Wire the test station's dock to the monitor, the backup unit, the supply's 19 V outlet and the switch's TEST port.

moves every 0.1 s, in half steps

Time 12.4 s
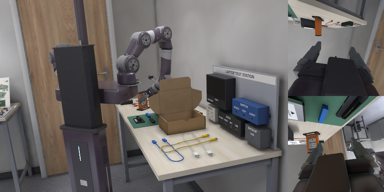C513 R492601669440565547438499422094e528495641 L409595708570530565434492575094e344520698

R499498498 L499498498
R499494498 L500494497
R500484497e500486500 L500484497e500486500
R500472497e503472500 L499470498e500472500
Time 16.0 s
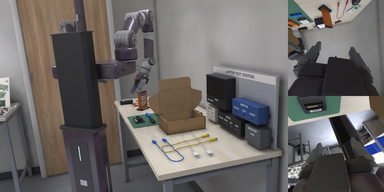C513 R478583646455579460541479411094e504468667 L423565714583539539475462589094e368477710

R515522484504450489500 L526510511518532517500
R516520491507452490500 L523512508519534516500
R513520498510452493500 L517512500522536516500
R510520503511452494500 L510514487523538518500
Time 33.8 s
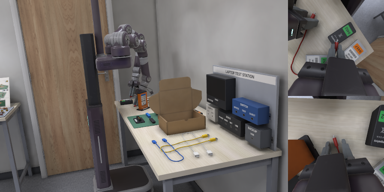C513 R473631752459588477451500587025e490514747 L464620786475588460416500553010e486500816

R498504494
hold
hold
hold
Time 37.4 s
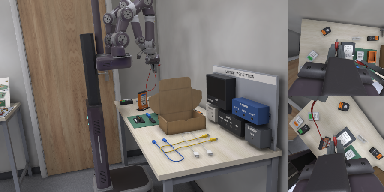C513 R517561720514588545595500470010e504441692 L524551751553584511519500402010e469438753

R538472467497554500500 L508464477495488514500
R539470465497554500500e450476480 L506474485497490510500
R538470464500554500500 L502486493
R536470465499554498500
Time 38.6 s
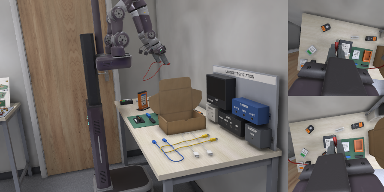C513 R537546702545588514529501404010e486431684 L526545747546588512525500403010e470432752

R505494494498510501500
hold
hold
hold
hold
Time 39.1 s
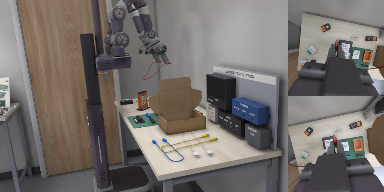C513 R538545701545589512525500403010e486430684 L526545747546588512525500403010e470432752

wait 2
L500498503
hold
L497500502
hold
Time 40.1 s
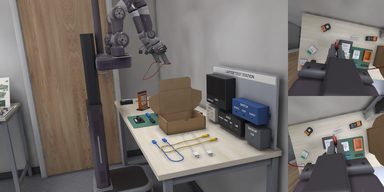C513 R537546701545589512525500403010e485430684 L525546747545588512525500403010e470432751

L493496498 B470491500
B458488500
B449486500
B443484500
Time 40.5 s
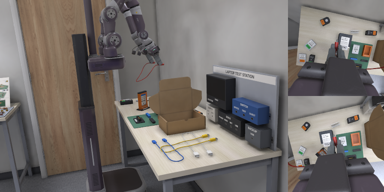C513 R522545692545589512525500403010e470430675 L510545738546588512525500403010e454432743

B438483500
B437483500
B440483500
B445484500
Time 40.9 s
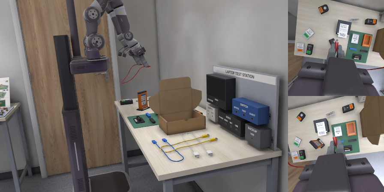C513 R498545678545589512525500403010e447430661 L486545724546588512525500403010e431432729

B452487500
R502500503 B461490500
B474493500
B487496500
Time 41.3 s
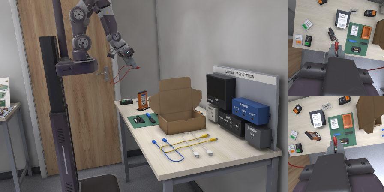C513 R482545669545588512525500403010e432430653 L470545715546588512525500403010e416432720

B496496500
B501491500
B502483500
B502473500
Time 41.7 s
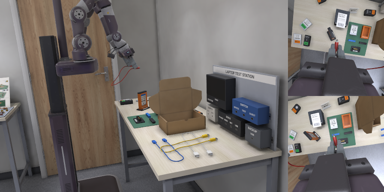C513 R484545667545589511525499403010e432430649 L472545713546588511525499403010e417432716

B502464500
B503457500
B503450500
B503444500
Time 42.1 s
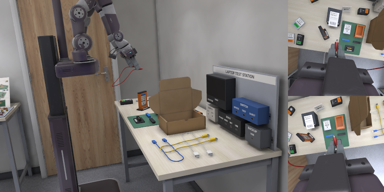C513 R489545649545589512525500403010e438430632 L477545695546588512525500403010e422432699

B504440500
B505436500
B505434500
B504432500
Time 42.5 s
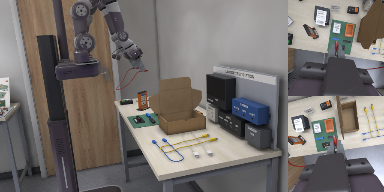C513 R498545623545589512525500403010e447430606 L486545670546588512525500403010e431432674

B504432500
B505432500
B505434500
B504439501
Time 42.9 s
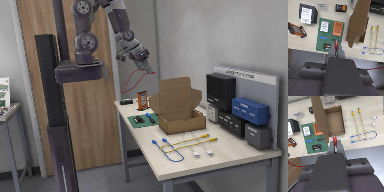C513 R507545595545589512525500403010e456430579 L495545641546588512525500403010e440432646

B504444501
R496498505499500498500 B503449500
B503455500
B502463500
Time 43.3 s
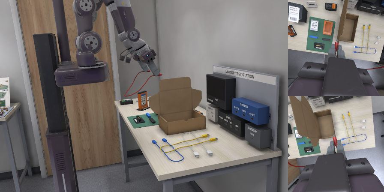C513 R515545574545588512525500403010e463430558 L503545620545588512526500403010e447432625

B502471500
B501480500
B501489500
B503496500
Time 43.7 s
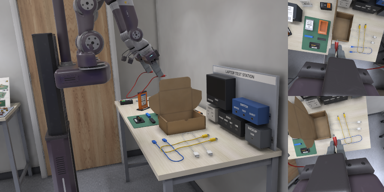C513 R518546565545588512525500403010e466430549 L506545611545588512526500403010e450432617

B510497500
B521495500
B533491499
R512504496 B544488499
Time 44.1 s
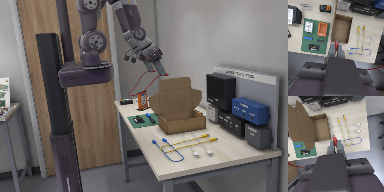C513 R524545566546588511525499403010e475431549 L512545612546588512525500403010e459432616

B553486500
B558485500
B561483499
B561483499
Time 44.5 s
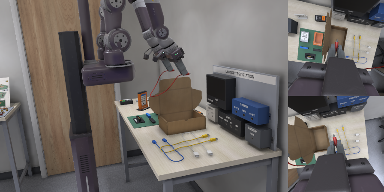C513 R551545565545588512525500403010e499430549 L539545612545588512525500403010e483432616

B560484500
B555486500
B548487500
B539489500
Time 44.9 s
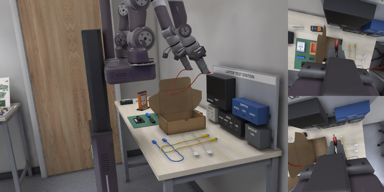C513 R576546565545589512525500403010e524430549 L564545611545588512525500403010e508432616

B529492500
B517496499
hold
hold
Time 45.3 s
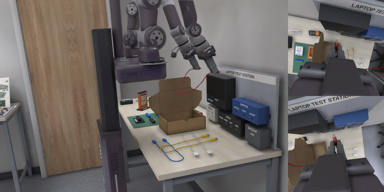C513 R584546565545589511525500403010e532430548 L573545611545588512525500403010e516432616

hold
hold
hold
hold
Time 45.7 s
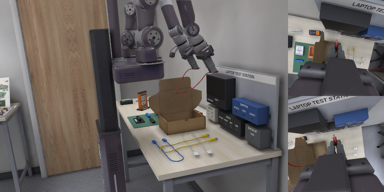C513 R583545565545588511525500403010e532430549 L571545611546588512525500403010e516432616

hold
hold
hold
R498516504 L500516503
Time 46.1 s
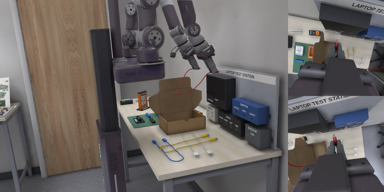C513 R583545565545588511525500403010e532430548 L572545611546588512525500403010e516432616

R503536508 L506540505
R508554511 L512558506
R508566514 L515570506
R508578517 L516582508
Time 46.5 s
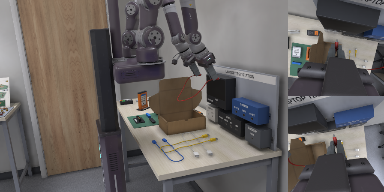C513 R585556567545589511525500403010e542438554 L574557612545588512525500403010e523442614

R508586517502500499500 L517592510
R508594517 L517598510
R509596518 L517598510499500498500
R508590517 L517596510
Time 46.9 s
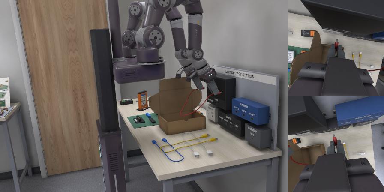C513 R587574570545588511525500403010e556456562 L578575614545588512525500403010e533460613

R505584516 L517590510
R504574515 L513580508499500498500
R505566514 L510570507
R503556510 L509558506
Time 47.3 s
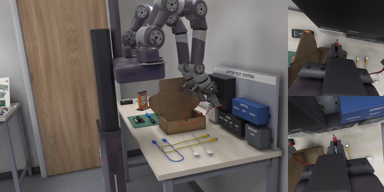C513 R589593574545588512525500403010e562473567 L582596616546588512526499403010e540478613

R504546509 L508548504
R502534506 L507538502
R501526504 L505528504
R500514503 L501514502
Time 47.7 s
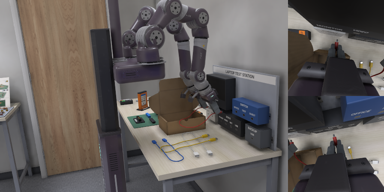C513 R590602576545588512525500403010e564482569 L584605617546588512526499403010e543486614

hold
hold
hold
hold
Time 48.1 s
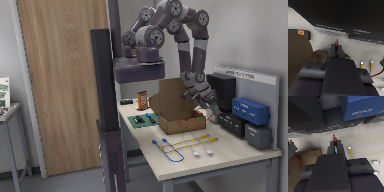C513 R590603576545588512525500403010e564482569 L584606617546588511526499403010e543487614

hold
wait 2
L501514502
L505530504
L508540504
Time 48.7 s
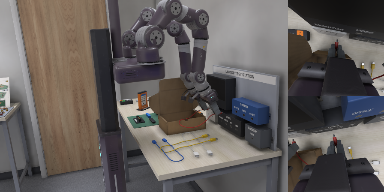C513 R590602576545588512525500403010e564482569 L585609617546588512526499403010e544490614

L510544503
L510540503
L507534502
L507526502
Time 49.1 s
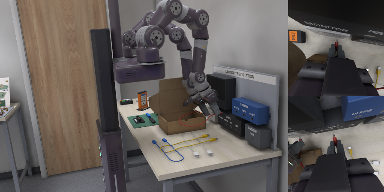C513 R590602576545588512525500403010e564482569 L587617618546588512526499403010e546499615

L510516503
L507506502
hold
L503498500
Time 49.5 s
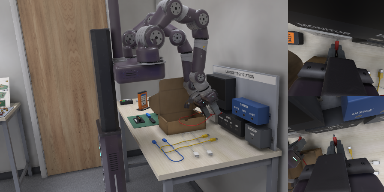C513 R590603576545588512525500403010e564482569 L589620619546588512526499403011e546502615

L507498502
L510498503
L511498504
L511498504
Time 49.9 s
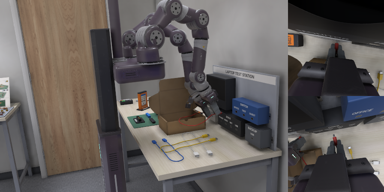C513 R590602576545588512525500403010e564482569 L591620619546588512526499403011e547502616

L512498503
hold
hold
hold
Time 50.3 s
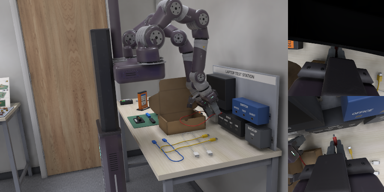C513 R590603576545588512525500403010e564482569 L593620620546588512526499403011e548503616

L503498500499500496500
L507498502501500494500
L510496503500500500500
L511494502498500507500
